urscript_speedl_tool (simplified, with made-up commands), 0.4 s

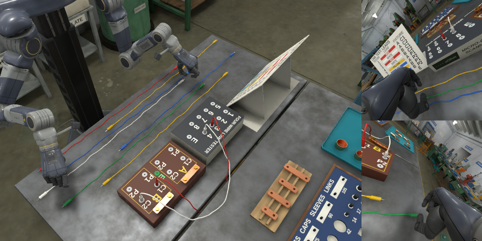R -416 956 487, -1 99 -14, 39 -12 -91, 9, tips 18 30 106, 18 65 108, 6 44 74, -10 40 66, -21 39 59. L 35 945 1013, 13 99 0, -88 12 45, 9, tips 18 -30 107, 18 -64 107, 6 -44 74, -10 -40 66, -21 -39 59. Base. Camera 1058, 0 78 62, 100 1 0

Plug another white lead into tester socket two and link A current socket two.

right: speedl(in_tool([-0.150, -0.062, 0.091, 0.07, -0.56, -0.43]), a=5)
right: rq_move(230)
right: set_thumb([0.000, 0.000, 0.000])
right: set_index([0.000, 0.000, 0.000])
right: set_middle([0.000, 0.000, 0.000])
right: set_ring([0.000, 0.000, 0.000])
right: set_little([0.000, 0.000, 0.000])
left: speedl(in_tool([-0.060, 0.110, 0.098, -0.06, -0.55, 0.40]), a=5)
left: rq_move(230)
left: set_thumb([0.000, 0.000, 0.000])
left: set_index([0.000, 0.000, 0.000])
left: set_middle([0.000, 0.000, 0.000])
left: set_ring([0.000, 0.000, 0.000])
left: set_little([0.000, 0.000, 0.000])
set_base([0.000, 0.000, 0.000])
